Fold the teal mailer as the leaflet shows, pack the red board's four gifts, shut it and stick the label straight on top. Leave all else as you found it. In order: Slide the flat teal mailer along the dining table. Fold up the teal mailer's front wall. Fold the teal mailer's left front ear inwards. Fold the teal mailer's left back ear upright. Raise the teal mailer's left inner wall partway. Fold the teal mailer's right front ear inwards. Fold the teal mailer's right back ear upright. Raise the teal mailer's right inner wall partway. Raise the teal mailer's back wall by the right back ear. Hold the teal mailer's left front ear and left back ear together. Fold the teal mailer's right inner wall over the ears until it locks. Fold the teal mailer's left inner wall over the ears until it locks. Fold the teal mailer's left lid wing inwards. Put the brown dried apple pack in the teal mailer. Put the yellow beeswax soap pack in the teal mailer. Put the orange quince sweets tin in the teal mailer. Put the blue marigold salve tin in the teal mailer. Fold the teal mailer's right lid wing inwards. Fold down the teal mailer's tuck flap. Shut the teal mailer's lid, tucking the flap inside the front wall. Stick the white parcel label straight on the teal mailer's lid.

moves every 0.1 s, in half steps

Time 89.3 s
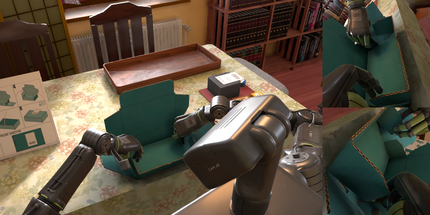C536 R511692466479583551407500463000t518538606i519552607m506546561r490543556l478542551e615658435 L465684426491598519429507430030t515475624i524431625m506430625r490460566l479461560e416657338

L500500500i500504500m500504500
Lt500496500i500504500m500504500
Lt500497500i500504500m500504500
Lt500497500i500504500m500504500
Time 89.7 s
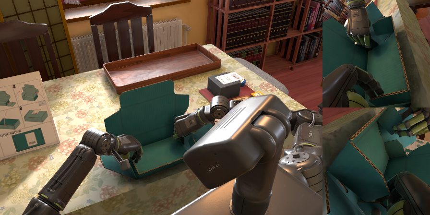C536 R511692466479583551407500463000t518538606i519552607m506546561r490543556l478542551e615658435 L465684426491598519429507430017t515469624i524437625m506437625r490460566l479461560e416657338

Lt500497500i500505500m500505500
Lt500497500i500505500m500504500
Lt500496500i500505500m500505500
Lt500496500i500505500m500505500
